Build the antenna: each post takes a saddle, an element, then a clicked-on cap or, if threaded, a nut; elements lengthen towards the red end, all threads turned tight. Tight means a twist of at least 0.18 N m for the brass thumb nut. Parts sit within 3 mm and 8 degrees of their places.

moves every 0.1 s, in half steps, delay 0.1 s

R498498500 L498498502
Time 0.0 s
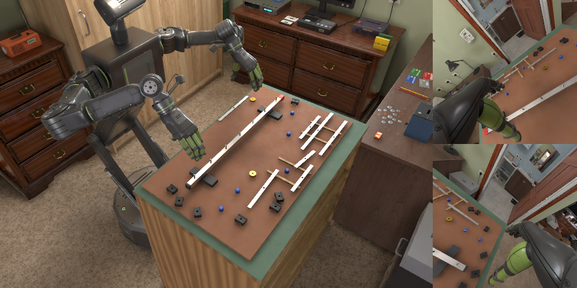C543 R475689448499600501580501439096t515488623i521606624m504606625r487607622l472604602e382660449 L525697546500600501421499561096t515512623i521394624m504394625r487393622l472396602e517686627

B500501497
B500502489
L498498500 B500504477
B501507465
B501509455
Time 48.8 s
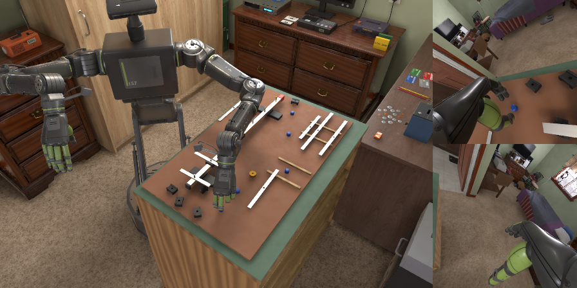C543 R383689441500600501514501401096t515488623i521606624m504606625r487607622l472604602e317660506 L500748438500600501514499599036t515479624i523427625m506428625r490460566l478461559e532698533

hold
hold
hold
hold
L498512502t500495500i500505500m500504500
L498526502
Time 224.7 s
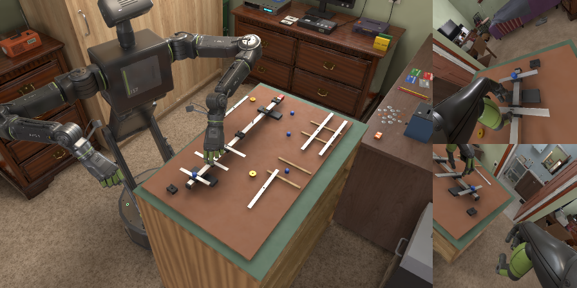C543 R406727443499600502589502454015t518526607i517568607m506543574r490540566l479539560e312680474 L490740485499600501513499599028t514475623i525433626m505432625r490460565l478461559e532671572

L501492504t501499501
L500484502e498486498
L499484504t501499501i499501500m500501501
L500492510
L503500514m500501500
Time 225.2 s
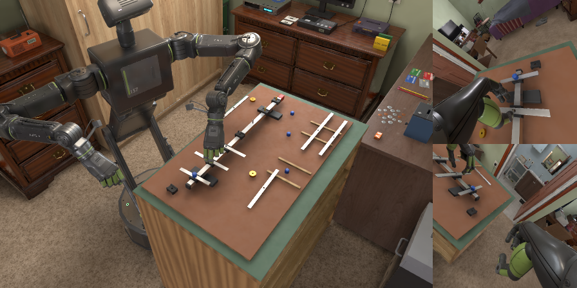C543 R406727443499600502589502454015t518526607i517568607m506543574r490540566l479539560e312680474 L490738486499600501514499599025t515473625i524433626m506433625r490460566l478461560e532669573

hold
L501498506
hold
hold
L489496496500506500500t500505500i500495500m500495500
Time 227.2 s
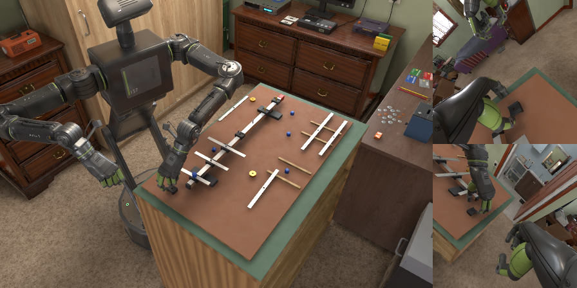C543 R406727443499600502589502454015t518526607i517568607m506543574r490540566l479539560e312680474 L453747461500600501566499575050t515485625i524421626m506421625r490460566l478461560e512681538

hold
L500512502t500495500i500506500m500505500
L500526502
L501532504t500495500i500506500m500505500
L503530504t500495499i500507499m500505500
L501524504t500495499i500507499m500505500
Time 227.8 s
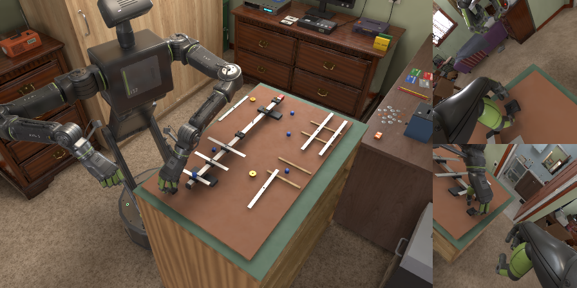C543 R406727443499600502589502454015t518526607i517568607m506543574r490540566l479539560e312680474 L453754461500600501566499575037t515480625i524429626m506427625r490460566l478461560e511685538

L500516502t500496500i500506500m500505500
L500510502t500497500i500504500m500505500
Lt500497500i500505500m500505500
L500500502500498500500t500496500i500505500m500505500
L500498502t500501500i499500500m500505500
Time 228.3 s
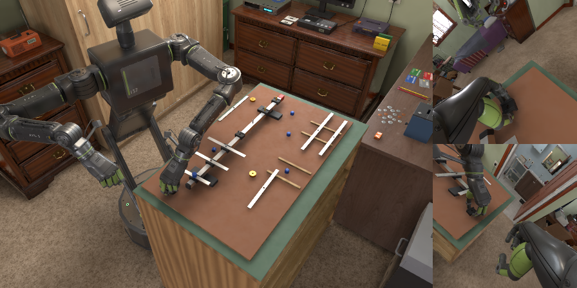C543 R406727443499600502589502454015t518526607i517568607m506543574r490540566l479539560e312680474 L453757461500600501566500576026t515476624i524436626m506434625r490460566l478461560e511687538

L501496504t500496499i499502499m500501499
L501494504500502500500t501487497i499506498m500504498r500500498l501500498
L501490504t502479494i499509497m500507496r500500497
L501482504t502480494i499510497l501500497e500484498
L506462509t502480495i499511497m500509497r500500497
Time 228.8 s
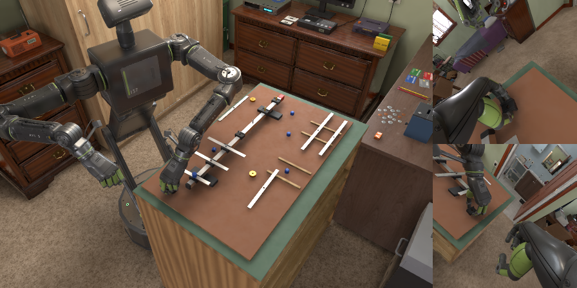C543 R406727443499600502589502454015t518526607i517568607m506543574r490540566l479539560e312680474 L453755462500600501566499575023t515474624i524436625m506435625r490460563l479461557e511685538

L513444516r500500497l501500498
L530434533l500500498
L548432550500498500500r500500497l500500498
L565446565e556468571
L577466577r500499497l500499498e558480585
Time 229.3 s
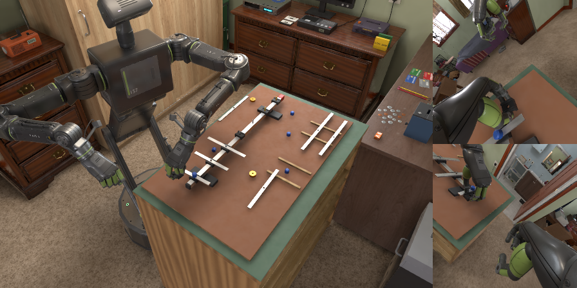C543 R406727443499600502589502454015t518526607i517568607m506543574r490540566l479539560e312680474 L463739472500600500565500576023t515474624i524436625m507435625r490460559l479461554e522676550

L583482585e556492595
L585492588500498500500e549500601
L585494588r500499499l500499498e542504608
L587496588502498500500e532504608
L587496588
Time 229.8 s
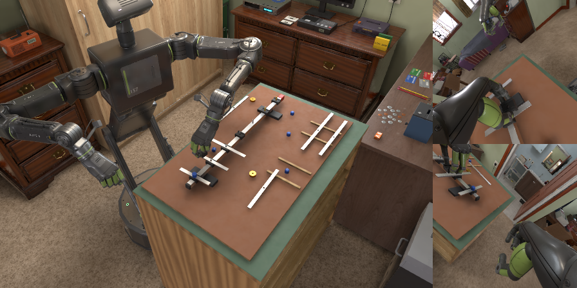C543 R406727443499600502589502454015t518526607i517568607m506543574r490540566l479539560e312680474 L486736495500600500564500577023t515474624i524436625m507435625r490458557l478459551e535675579

L585496588r500499499
L588496590
L587494588500498500500
L585496588e488504602
L585496586502498500500e484500590
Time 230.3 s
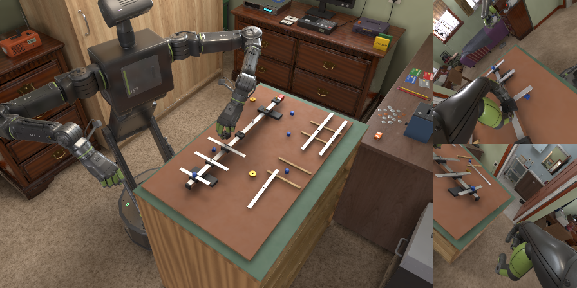C543 R406727443499600502589502454015t518526607i517568607m506543574r490540566l479539560e312680474 L508735517500600500563501578023t515474624i524436625m507435625r490458556l478459551e536678605

L585494586e480504581
L585494586502498500500
L580496581
L570496571
L548496552
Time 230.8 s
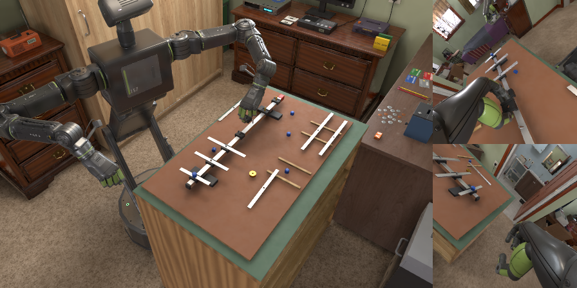C543 R406727443499600502589502454015t518526607i517568607m506543574r490540566l479539560e312680474 L532735542499600500562500578023t515474624i524437625m507435625r490458556l478459551e529680629

L530496533
L515498516500498500500
hold
L498498500502500500500
hold
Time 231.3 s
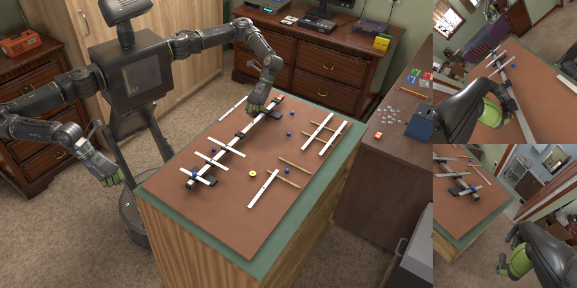C543 R406726443499600502589502454015t518526607i517568607m506543574r490540566l479539560e312680474 L536734546499600501561500579023t515474624i524437625m507435625r490458556l478459551e528680632

hold
hold
hold
L498498500
L496498499
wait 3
L498502500498498500500
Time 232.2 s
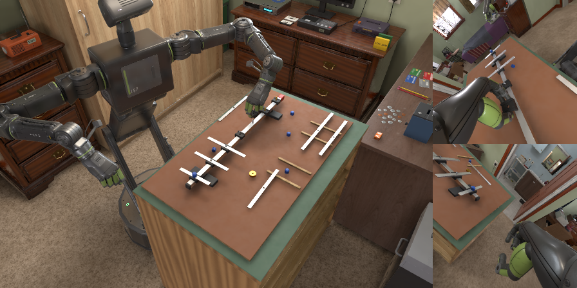C543 R406726443499600502589502454015t518526607i517568607m506543574r490540566l479539560e312680474 L536734546499600501562500579023t515474624i524437625m507435625r490458556l478459551e528680631

L498508500
L500518500500496500500
L500526500
L498530500
L498528500
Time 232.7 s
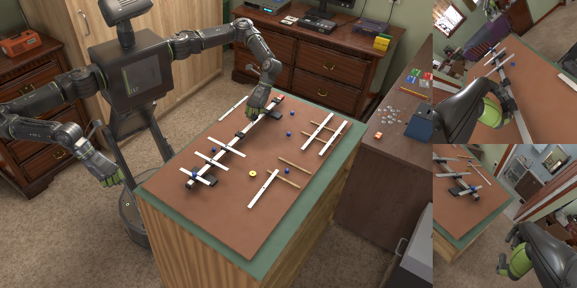C543 R406726443499600502589502454015t518526607i517568607m506543574r490540566l479539560e312680474 L536740546499600501560500580023t515474624i524437625m507435625r490458556l478459551e528681631

L498526500
L498524502
L500518502
L500510500
hold
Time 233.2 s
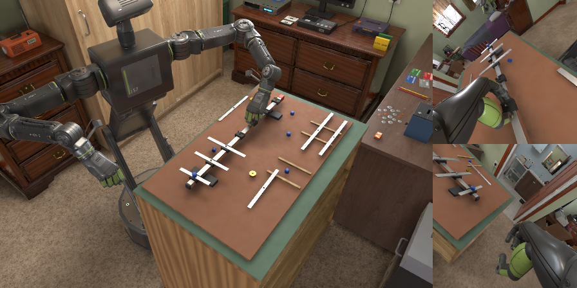C543 R406726443499600502589502454015t518526607i517568607m506543574r490540566l479539560e312680474 L536746545499600500560500580023t515474624i524437625m507435625r490458556l478459551e528682630

Lt503480494r499499500
L498498502
hold
Lt502485496i499508498m499507498
L498496500500498500500t500495499i499503499m500502499
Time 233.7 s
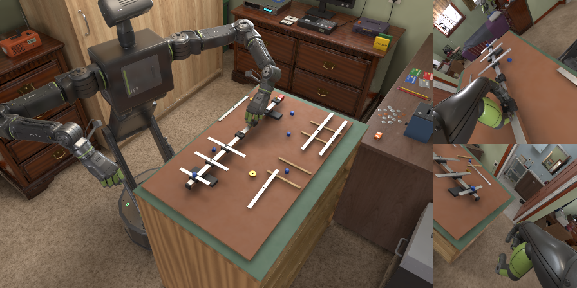C543 R406726443499600502589502454015t518526607i517568607m506543574r490540566l479539560e312680474 L536746545499600500560500580023t516474624i524436626m507435625r489457556l478459551e528682630

Lt500501500i500499500m500499500
L500490500t500503500i500497500m500497500
L502482498t500505500i500495500m500495500
L507474482500492500500t499507500i500491500m500492500r500502504l500500503
L516472463500482500500t499503500i500493500m500494500r500501504l500501503
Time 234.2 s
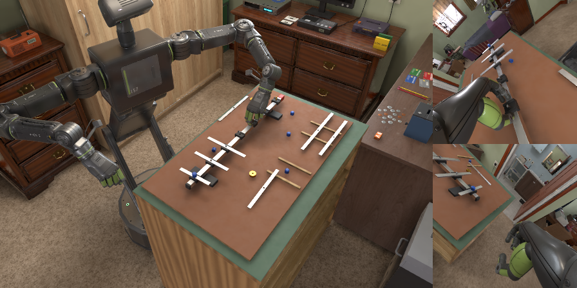C543 R406726444499600502589502454015t518526607i517568607m506543574r490540566l479539560e312680474 L537743544499600500557500582035t516480624i524430626m507430625r490458557l478459552e529681630

L529478438500470498500m500497500r500501505l501502506e519492460
L539490416500460498500i499500500r500500502l501501503e524492443
L545502402500454500500t500499500r500500502l500500503e526494428
L548512396500450500500r500500502l500500502e519496417
L552512393498448498500e516494412
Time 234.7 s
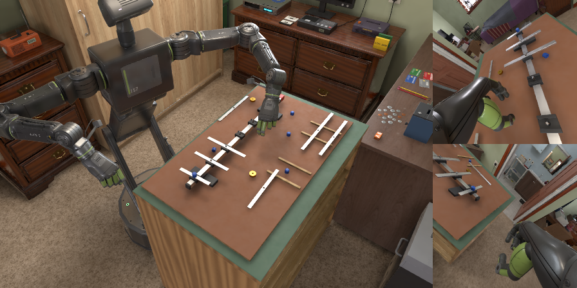C543 R406727443499600502589502454015t518526607i517568607m506543574r490540566l479539560e312680474 L548742521499600501523499597038t515480624i523427626m507427625r490458563l478460557e535680613

L552514393498448498500r500500502e513494404
L550514395500448498500l501500501e506494399
L548514396500450498500l501500501e498494391
L546514404498454498500r500501501
L538510420498462498500
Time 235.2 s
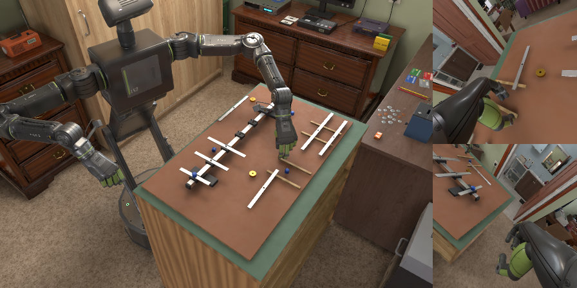C543 R406727443499600502589502454015t518526607i517568607m506543574r490540566l479539560e312680474 L562747492499600501476499597038t515480624i523427626m507427625r490459565l479461559e536679585

L526508444500472498500l500500501
L516504467500482498500r500501501
L508502488
L502500500500498498500
hold
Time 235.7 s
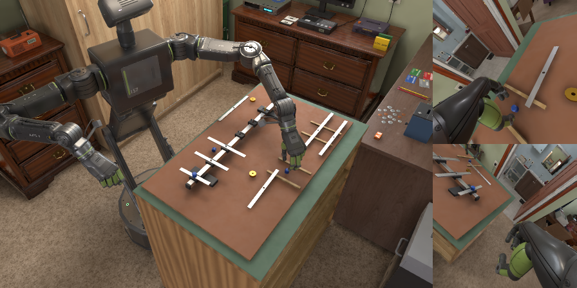C543 R406727443499600502589502454015t518526607i517568607m506543574r490540566l479539560e312680475 L566748483499600501462499592038t515480624i523427626m507427625r490460566l478461560e533680574

hold
hold
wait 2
L501498504
hold
hold
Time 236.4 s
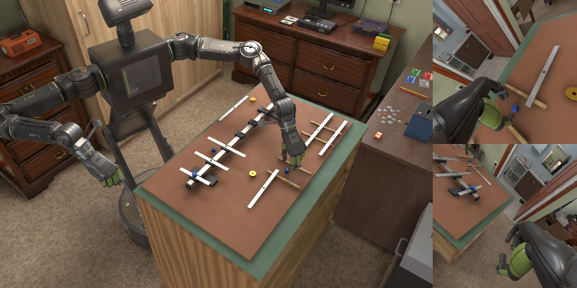C543 R406727443499600502589502454015t518526607i517568607m506543574r490540566l479539560e312680475 L567748483500600501462499592038t515480624i523427626m507427625r490460566l478461560e533680574

hold
L498512502t500495500i500506500m500505500
L498526502
L498532502t500495500i500506500m500506500
L500530502t500496500i500506500m500506500
L498524500t500496500i500506500m500506500
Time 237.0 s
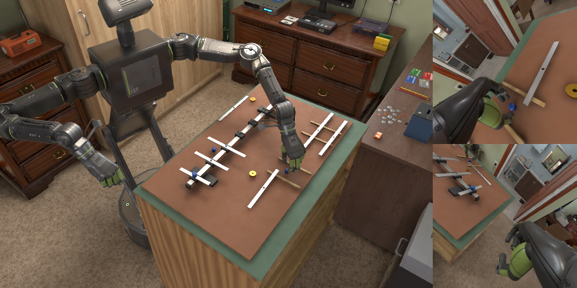C543 R406727443499600502589502454015t518526607i517568607m506543574r490540566l479539560e312680475 L567754483500600501462499592027t515475624i523434626m507433626r490460566l478461560e533683573

L498516502t500496500i500506500m500506500
L500508502t500495500i500507500m500506500
L500502502t500495500i500507500m500506500
L498500502500498500500t500495500i500507500m500506500e499492492
Lt500500499i500502499m500506500e499494494
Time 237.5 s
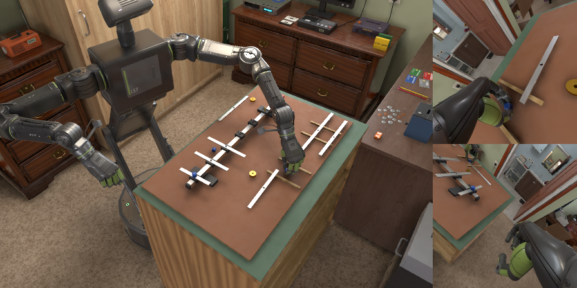C543 R406727443499600502589502454015t518526607i517568607m506543574r490540566l479539560e312680475 L567758483500600501462499592013t515470625i524442627m507442626r490460566l478461560e533684572

Lt500495498i499505498m500502498
Lt501488496i499506497m499503497r500499498l501500498
L500496502t502482495i499508497m499505496r500500497
L500494502l501500497
L498488502i498508497r500500497
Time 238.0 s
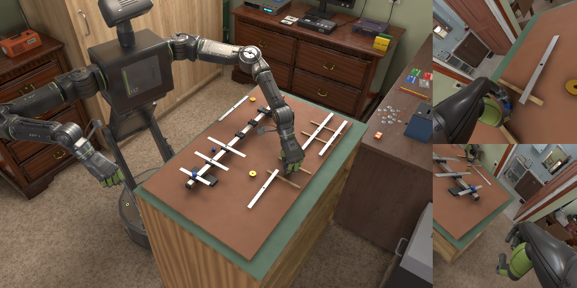C543 R406727443499600502589502454015t518526607i517568607m506543574r490540566l479539560e312680475 L567758483499600501461499592010t515468624i525444626m506443625r490460564l479461558e533684572

L496482503498502500500t502485496r500500497l501500497
L487472508498506500500r500500497
L472464513500510500500
L447458522500518500500r500499497l500500498
L425458532500528500500
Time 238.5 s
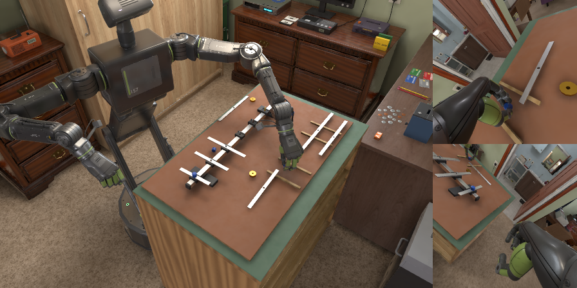C543 R406727443499600502589502454015t518526607i517568607m506543574r490540566l479539560e312680475 L562751485500600500467500594010t515468624i524444626m506443625r490460560l479461555e535679578

L408460539500536500500e510474553
L398464543500538500500r500499498l500499498e506474556
L394466544500538502500e503480552
L392468544502540502500
L392470544502542502500r500499499l500499499
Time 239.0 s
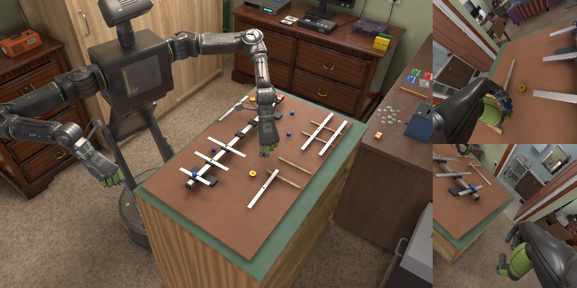C543 R406727443499600502589502454015t518526607i517568607m506543574r490540566l479539560e312680475 L539742494500600500496500600010t515468624i524444626m506443625r490459557l478460552e536674591

L394474544500540502500
L400476541500538502500
L409478537500534502500e499488514
L434484528500524502500e499492508
L460490517500514502500e501500504
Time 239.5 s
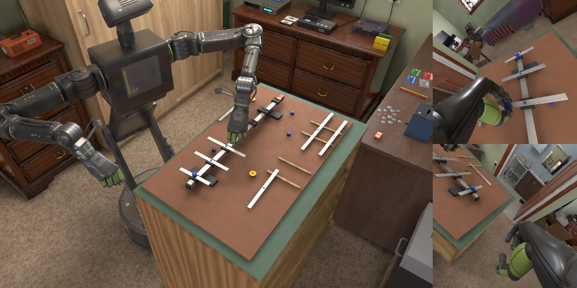C543 R406726443499600502589502454015t518526607i517568607m506543574r490540566l479539560e312680474 L509735506500600500534500594010t515468624i524444626m506443625r490458556l478459551e536672599

L481498510500508500500
hold
hold
hold
L498502500
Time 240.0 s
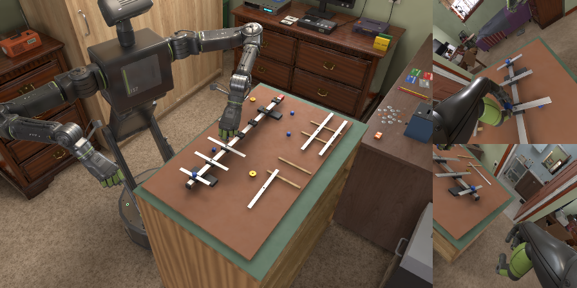C543 R406727443499600502589502454015t518526607i517568607m506543574r490540566l479539560e312679474 L506734507500600500538500592010t515468624i524444626m506443625r490458556l478459551e536672600

L498510500
L498520500
L498526500
L498526500500500500500
L498524502
